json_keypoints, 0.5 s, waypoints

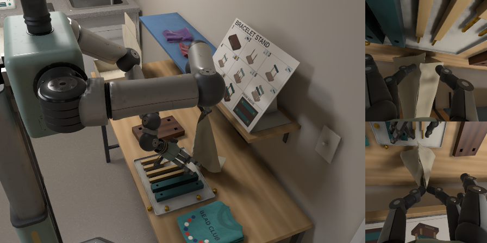R 591 42 313, 27 15 -95, -16 98 11, 0, tips 0 -10 144, 23 77 145, 0 8 146, -23 77 145. L 517 42 87, 72 13 -68, -17 99 0, 39, tips 0 29 145, 23 -103 129, 0 -28 146, -23 -103 129. Base. Camera 58 -930 1113, 33 72 -61, 92 -39 3
{"right": {"points": [558.4, 23.6, 427.4, 592.7, 32.2, 312.2, 589.5, 51.9, 314.5], "thumb": [0.0, -9.6, 144.4], "index": [23.0, 77.2, 145.4], "middle": [0.0, 7.7, 145.7], "ring": [-23.0, 77.2, 144.9]}, "left": {"points": [430.4, 27.0, 168.8, 512.1, 71.3, 87.3, 522.2, 12.7, 87.3], "thumb": [0.0, 29.2, 144.6], "index": [23.0, -102.8, 129.0], "middle": [0.0, -27.9, 146.3], "ring": [-23.0, -102.9, 129.0]}, "base": [0.0, 0.0, 0.000]}

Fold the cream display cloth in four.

{"right": {"points": [555.9, 23.1, 426.5, 591.9, 32.4, 311.9, 588.7, 52.0, 314.3], "thumb": [0.0, -4.7, 141.7], "index": [23.0, 77.7, 145.1], "middle": [0.0, -0.7, 142.2], "ring": [-23.0, 78.1, 144.9]}, "left": {"points": [436.7, 26.5, 168.8, 518.4, 70.9, 87.3, 528.5, 12.1, 87.3], "thumb": [0.0, 29.4, 144.6], "index": [23.0, -103.0, 128.7], "middle": [0.0, -28.3, 146.0], "ring": [-23.0, -102.8, 128.6]}, "base": [0.0, 0.2, 0.000]}
